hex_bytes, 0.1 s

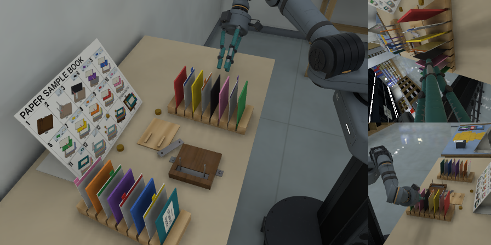R 145 659 931, -27 62 -74, -22 71 67, 23. Base. Camera 832, 0 72 70, 100 0 0

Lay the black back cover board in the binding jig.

8087FD86C8127F97FBD1F800800800
